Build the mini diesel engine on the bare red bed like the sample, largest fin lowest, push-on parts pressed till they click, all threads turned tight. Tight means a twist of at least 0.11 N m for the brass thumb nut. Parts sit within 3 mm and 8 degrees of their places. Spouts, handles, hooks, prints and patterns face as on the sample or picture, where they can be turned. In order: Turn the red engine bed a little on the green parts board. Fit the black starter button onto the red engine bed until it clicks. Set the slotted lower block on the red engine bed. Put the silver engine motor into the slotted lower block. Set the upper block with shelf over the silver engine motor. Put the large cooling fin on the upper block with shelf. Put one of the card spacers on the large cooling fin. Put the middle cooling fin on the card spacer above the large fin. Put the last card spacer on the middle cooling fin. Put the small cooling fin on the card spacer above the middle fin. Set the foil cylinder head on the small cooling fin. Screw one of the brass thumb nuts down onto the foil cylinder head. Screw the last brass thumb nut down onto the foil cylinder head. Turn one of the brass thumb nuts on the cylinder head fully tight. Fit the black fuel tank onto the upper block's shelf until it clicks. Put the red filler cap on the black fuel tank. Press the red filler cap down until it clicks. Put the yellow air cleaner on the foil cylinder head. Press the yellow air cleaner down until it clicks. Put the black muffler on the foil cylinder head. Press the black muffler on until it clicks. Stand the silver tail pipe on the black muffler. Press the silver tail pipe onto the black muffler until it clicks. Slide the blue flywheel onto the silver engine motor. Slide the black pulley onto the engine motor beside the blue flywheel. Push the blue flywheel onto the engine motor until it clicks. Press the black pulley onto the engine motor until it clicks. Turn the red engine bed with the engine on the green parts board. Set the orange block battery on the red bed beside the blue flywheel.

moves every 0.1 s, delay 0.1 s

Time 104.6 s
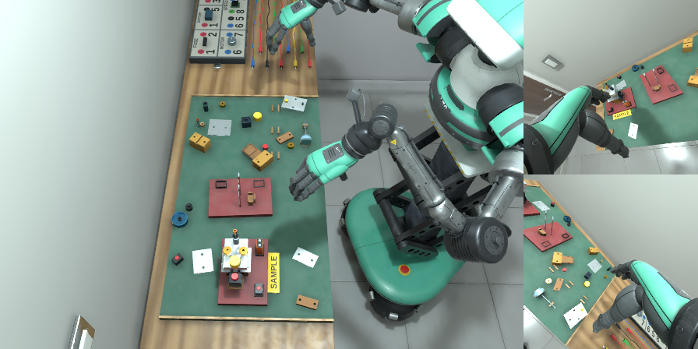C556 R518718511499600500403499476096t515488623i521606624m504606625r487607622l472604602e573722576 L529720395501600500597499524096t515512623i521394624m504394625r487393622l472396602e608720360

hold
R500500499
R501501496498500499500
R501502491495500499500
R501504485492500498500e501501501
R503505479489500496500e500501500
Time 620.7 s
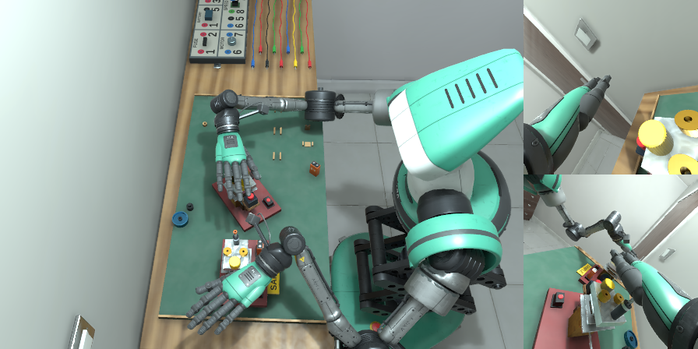C556 R482757420506588453514452413030t556604574i526644596m504654602r482644597l460623585e540762493 L475760338464588470569547555029t555396574i526357597m504347602r482355597l460378585e558777315

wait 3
R500501500
R499503500
R499505500
R499505500
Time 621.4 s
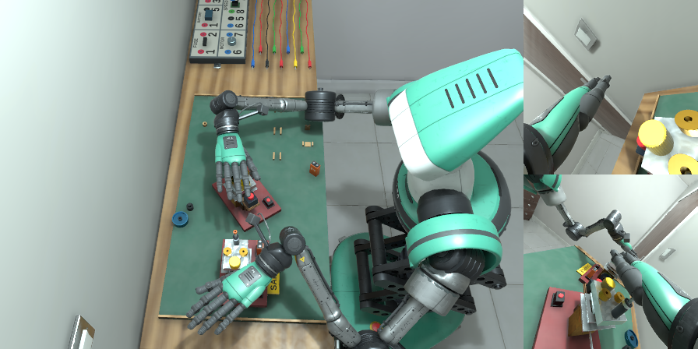C556 R481758420506588453514452413030t556604574i526644596m504654602r482644597l460623585e541762493 L475760338464588470569547555029t555396574i526357597m504347602r482355597l460378585e558777315

R500504500
R500504500
R501504500
R500505500
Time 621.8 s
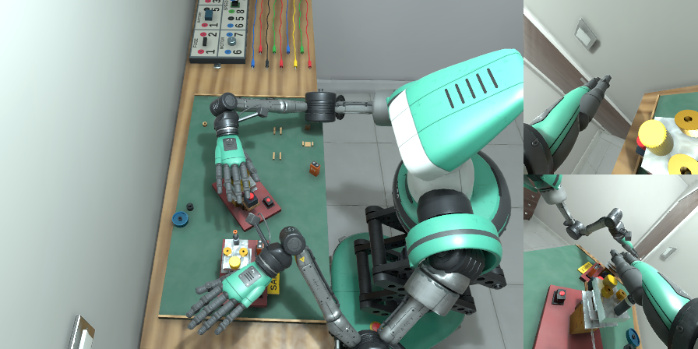C556 R481760420506588453514452413030t556604574i526644596m504654602r482644597l460623585e541763493 L475760338464588470569547555029t555396574i526357597m504347602r482355597l460378585e558777315

R500505500
R500499500
R500499500
hold
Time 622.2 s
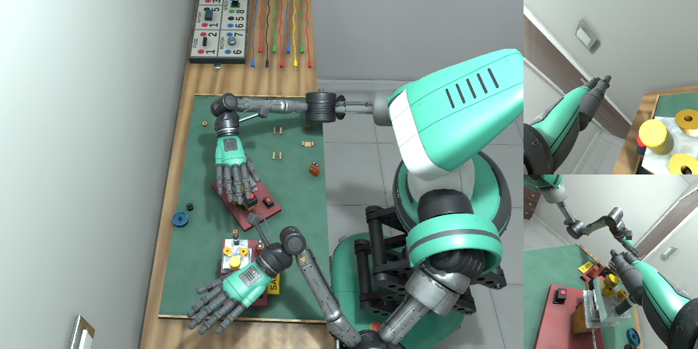C556 R481760420506588453514453413030t556604574i526644596m504654602r482644597l460623585e541763493 L475760338464588470569547555029t555396574i526357597m504347602r482355597l460378585e558777315

hold
hold
hold
R500502500499500499500
R499503501
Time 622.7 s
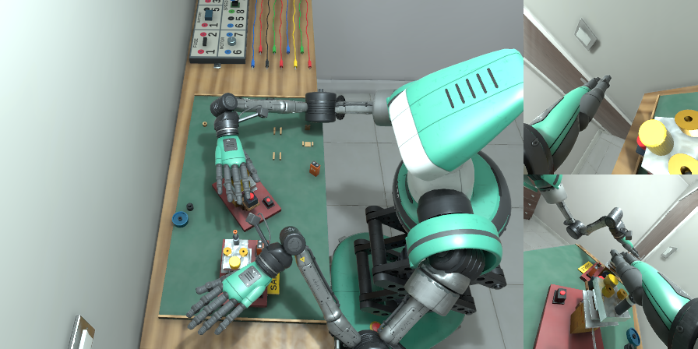C556 R481760420506588453514452413030t556604574i526644596m504654602r482644597l460623585e541763493 L475760338464588470569547555029t555396574i526357597m504347602r482355597l460378585e558777315

R499505501499500499500
R499506500
R499507500499500498500
R499509500
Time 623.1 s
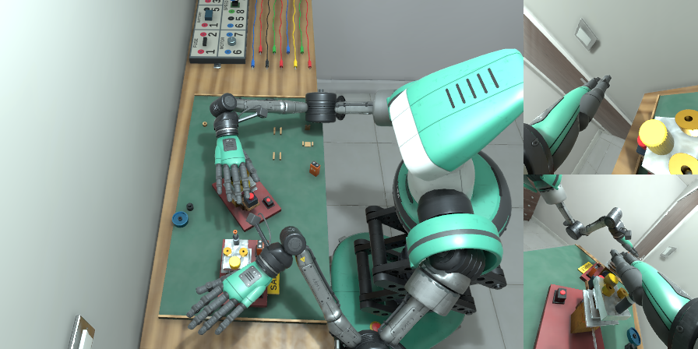C556 R481760420507588452514452414030t556604574i526644596m504654602r482644597l460623585e541763493 L475760338464588470569547555029t555396574i526357597m504347602r482355597l460378585e558777315

R499510501499500498500
R498512501498500498500
R498514501
R498515500498500497500
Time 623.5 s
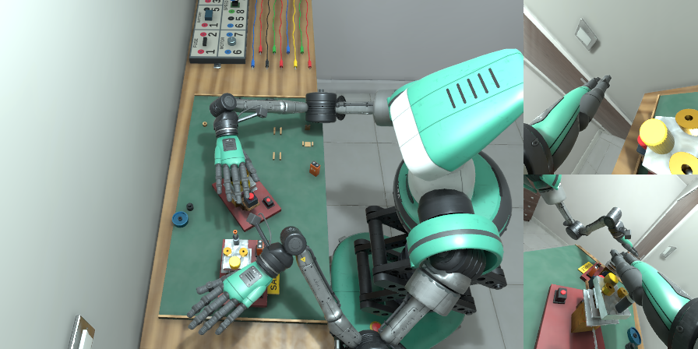C556 R481761421507587452514451414030t556604574i526644596m504654602r482644597l460623585e541763492 L475760338464588470569547555029t555396574i526357597m504347602r482355597l460378585e558777315

hold
hold
hold
R499511500498500498500
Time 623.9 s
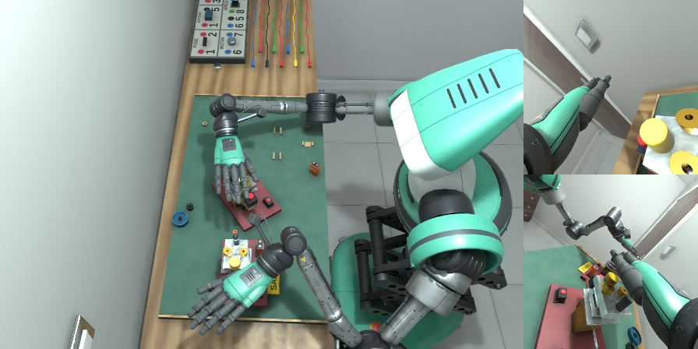C556 R481761421507587452513451414030t556604574i526644596m504654602r482644597l460623585e541763492 L476760338464588470569547555029t555396574i526357597m504347602r482355597l460378585e558777315

R499509499
R500506499499500499500
R500503499
R500500499499500500500
R501498499
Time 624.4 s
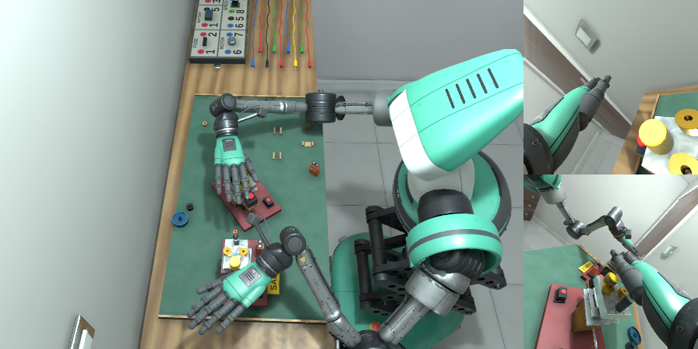C556 R481761421507588453514452413030t556604574i526644596m504654602r482644597l460623585e541763492 L475760338464588470569547555029t555396574i526357597m504347602r482355597l460378585e558777315

R501496499499500501500
R501494499
R501495499
R501497500500500500500
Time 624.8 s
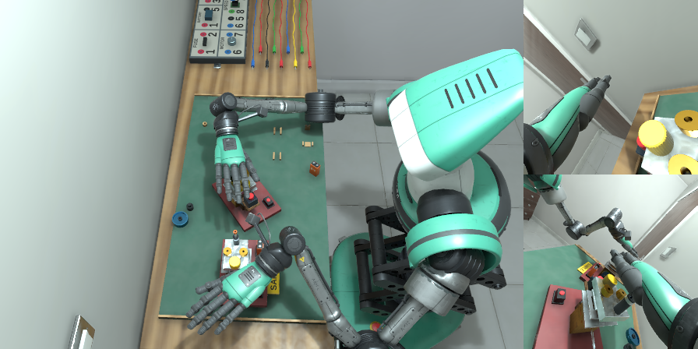C556 R481759420506588452514452413030t556604574i526644596m504654602r482644597l460623585e541763493 L475760338464588470569547555029t555396574i526357597m504347602r482355597l460378585e558777315

hold
R500500500
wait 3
R500501500
hold
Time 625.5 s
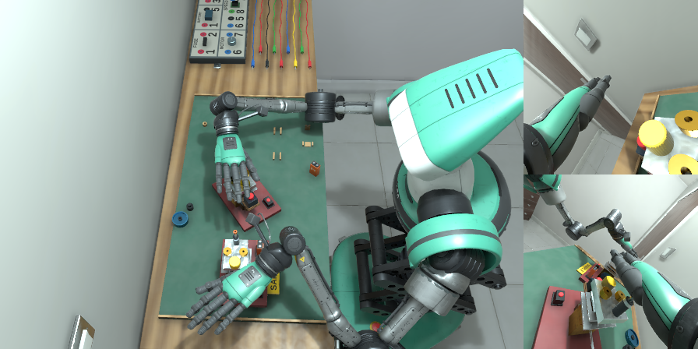C556 R481759420506588452514452413030t556604574i526644596m504654602r482644597l460623585e541763493 L475760338464588470569547555029t555396574i526357597m504347602r482355597l460378585e558777315

hold
hold
R501491500
R501481500
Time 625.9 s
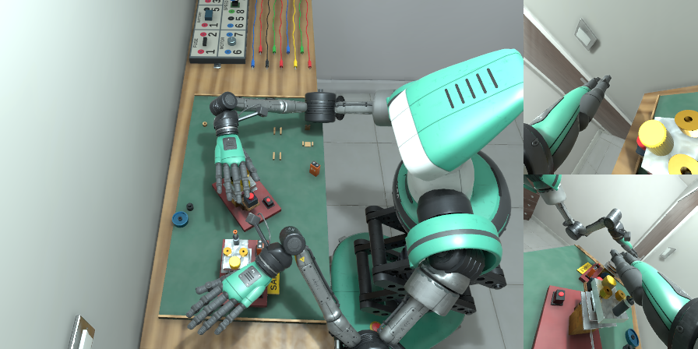C556 R481758420506588452514452413030t556604574i526644596m504654602r482644597l460623585e540762492 L475760338464588470569547555029t555396574i526357597m504347602r482355597l460378585e558777315

R500466500
R500456500
R501450500
R501453500e492470495
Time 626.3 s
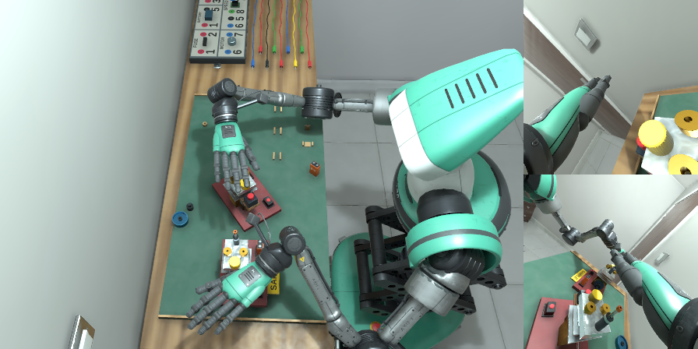C556 R481742420506588452514452413030t556604574i526644596m504654602r482644597l460623585e537754490 L475760338464588470569547555029t555396574i526357597m504347602r482355597l460378585e558777315

R500463500
R500474500
R500487500
hold
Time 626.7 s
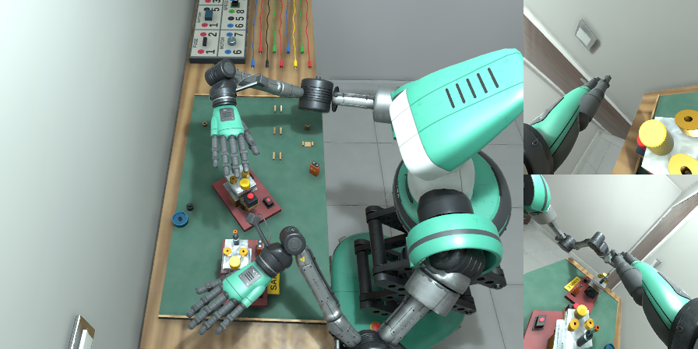C556 R481730420506588452514452414030t556604574i526644596m504654602r482644597l460623585e535746489 L475760338464588470569547555029t555396574i526357597m504347602r482355597l460378585e558776315

hold
hold
Rt503498501i500498502m500499502
Rt518481512i496490511m499481514r500492508l500499501
Rt521453530i492477520m499428522r502452523l503478515
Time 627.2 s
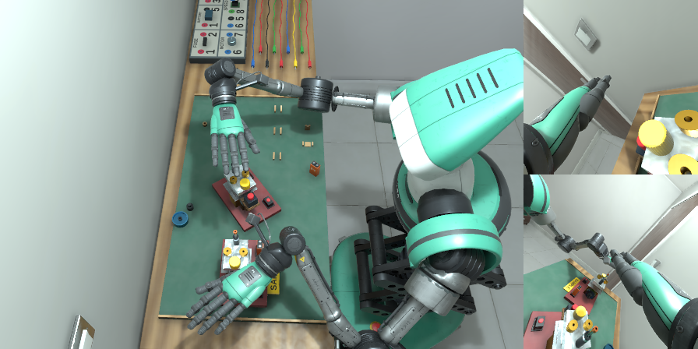C556 R481730420506588452514452414031t561600577i525641600m504649607r482643599l460623586e535746489 L475760338464588470569547555029t555396574i526357597m504347602r482355597l460378585e558776315

Rt500425544i490468523m501398489r506410505l511437514
Rt457410539i493472516m502417459r507410465l518421484
Rt441427521m503462456r505447447l513443461
Rt457456504i499493503m501492478r502485463l511478464
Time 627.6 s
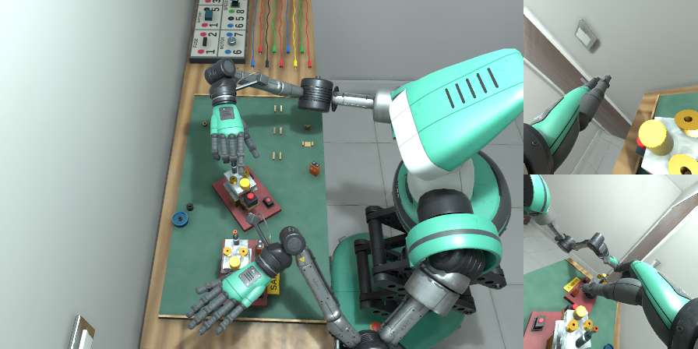C556 R481730420506588452514452414055t538506626i516607623m506545584r489542580l475540578e535746489 L475760338464588470569547555029t555396574i526357597m504347602r482355597l460378585e558776315

Rm501498493l505499483
Rt492494498m500500495r500500496l502500493
Rm500500496
R497498499t496505501i500495501r500500499l500500498
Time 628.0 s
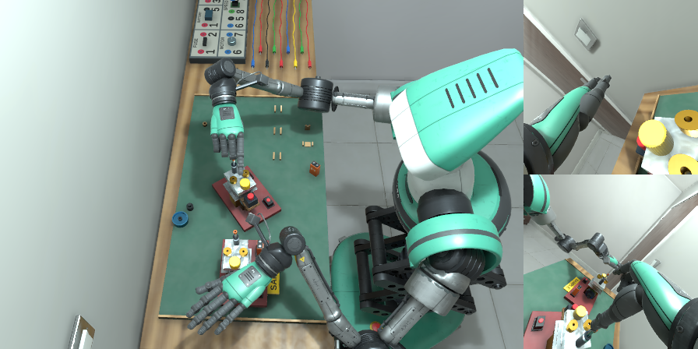C556 R481730420506588452514452414072t517488623i515605624m506544575r490540566l479539560e535746489 L475760338464588470569547555029t555396574i526357597m504347602r482355597l460378585e558776315

R491496497500500501500t498511501i499490501
R480499494502500506500t499515501i500489501
R469507491504499513500t500513500i500487500
R462515489506498520500t500512500i500487500
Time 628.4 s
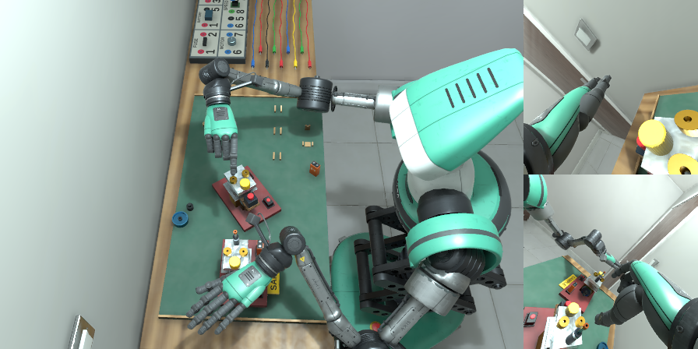C556 R473731418499589454519455413050t515503624i515592625m506544574r490540566l479539559e533740483 L475760338464588470569547555029t555396574i526357597m504347602r482355597l460378585e558776315

R459521489507497525500t500504500i500495500
R460524490507497528500t500509500i500491500m500500497r500500498l500501498
R462528490506497530500t500501500i500498500m500500501r500500501l500500501
R464532491504498530500t500505500i500494500m500500499r500500499l501500500
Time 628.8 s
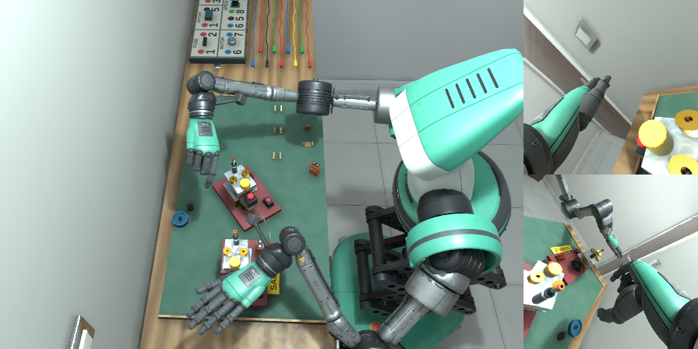C556 R456740414469587462536474410036t515511624i515581625m506544573r490540565l478539559e532735474 L475760338464588470569547555029t555396574i526357597m504347602r482355597l460378585e558776315

R468538491503497530500t499500500i500501500m500500502r500500501l500500501
R473543493502497529500t500501500e502533510
R478548494502497529500t500499500m500500501
R484551496501498523500
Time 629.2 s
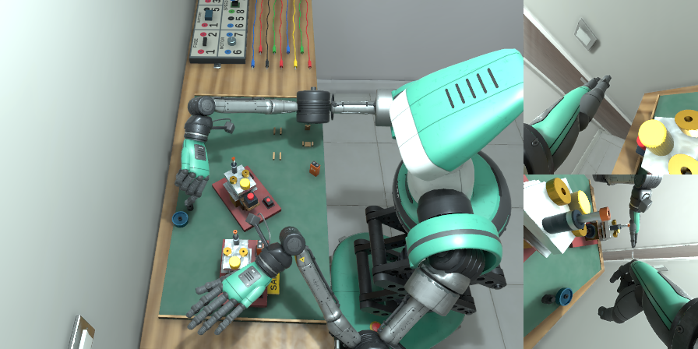C556 R443757411438569463546494411036t515512624i515582625m506544574r490540566l478539560e533748477 L475760338464589470569547555029t555396574i526357597m504347602r482355597l460378585e558777315

R490551497500499513500
R494544499499500505500
R498532499
R500519500500500501500
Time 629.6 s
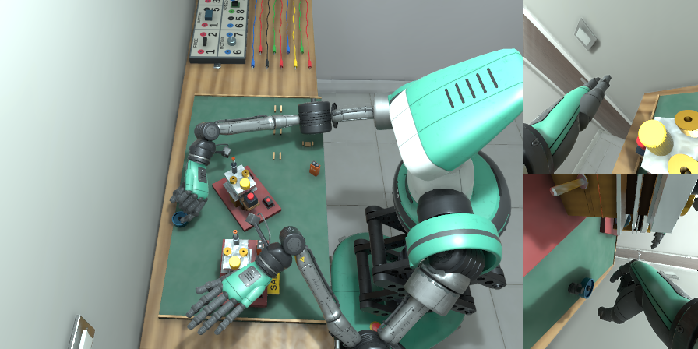C556 R440775410430561463547499411037t515511624i515582625m506544574r490540566l478539560e536759477 L475760338464589470569547555029t555396574i526357597m504347602r482355597l460378585e558776315

R501508500
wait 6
R500499500
hold
hold
hold
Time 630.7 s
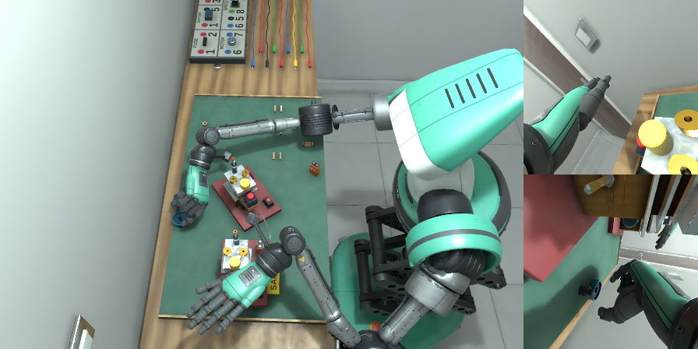C556 R440777410430561463547500412037t515511624i515582625m506544574r490540566l478539560e536760477 L475760338464588470569547555029t555396574i526357597m504347602r482355597l460378585e558776315

R500506500
R500513500
R500518500
R501516500
R501509500
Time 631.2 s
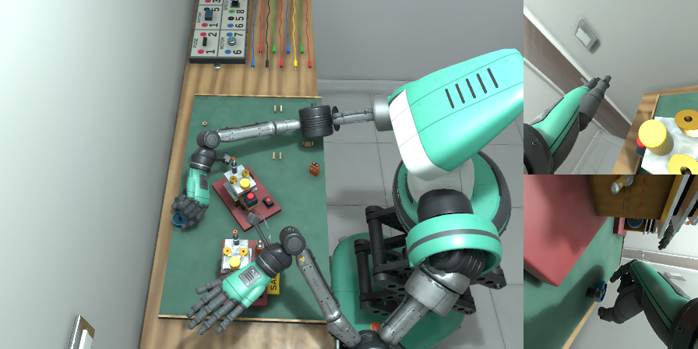C556 R439782410430561463547500412037t515511624i515582625m506543574r490540566l478539560e537762477 L475760338464588470569547555029t555396574i526357597m504347602r482355597l460378585e558777315

R501503500
hold
hold
Rt500505500i500495500
hold
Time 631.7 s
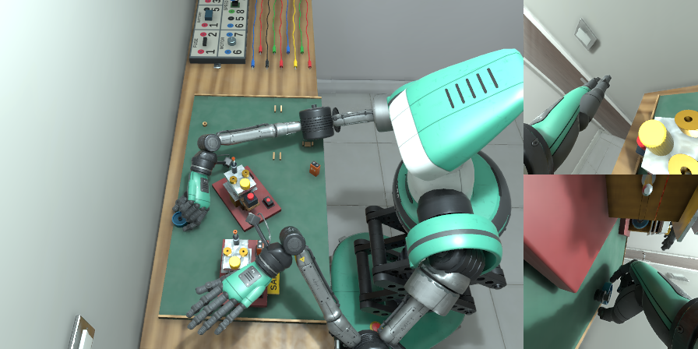C556 R440784410430561463547500412037t515511624i515582625m506544574r490540566l478539560e537763477 L475760338464588470569547555029t555396574i526357597m504347602r482355597l460378585e558776315

Rt500505500i500495500
Rt500504500i500495500
Rt500504500i500495500
Rt500504500i500495500
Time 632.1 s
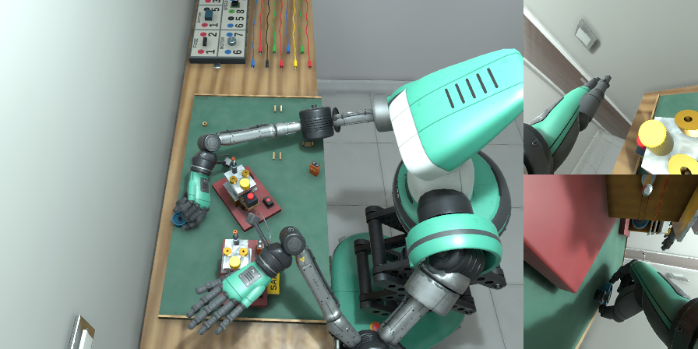C556 R440784410430561463547500412027t515517624i515575625m506543574r490540566l478539560e537763477 L475760338464588470569547555029t555396574i526357597m504347602r482355597l460378585e558776315

Rt500499500i500499500
Rt501508499i501492499m500500499r500500499l501500499
Rt501517497i502484497m500500497r500500497l501500497
Rt502524494i503478494
Rm500500497r500500497l501500497
